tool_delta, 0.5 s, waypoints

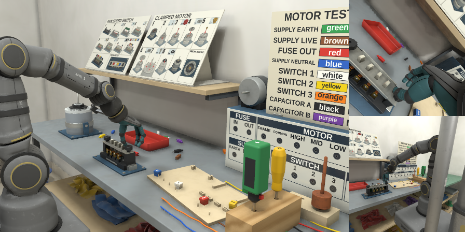R -144 354 1075, 0 100 1, 78 -1 62, 25, tips 28 24 103, 20 62 106, 5 62 106. Base. Camera 442, 0 23 97, 100 0 0

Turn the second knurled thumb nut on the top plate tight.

R512518502500499499501t470499499i500501500m500500500 B500500500
